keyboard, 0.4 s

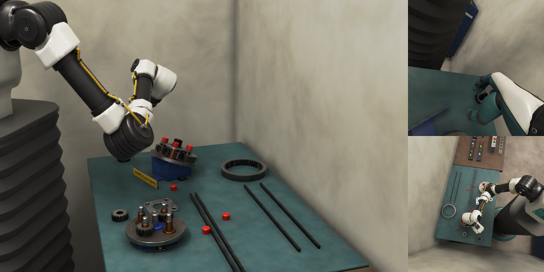R -235 535 1516, -2 100 1, -95 -2 30, 45, tips 15 17 124, 23 77 125, 6 77 125, -10 41 66, -22 39 59. Base. Camera 1491, 0 33 94, 100 1 0

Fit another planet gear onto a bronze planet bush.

> x1 B 61 38 2.7
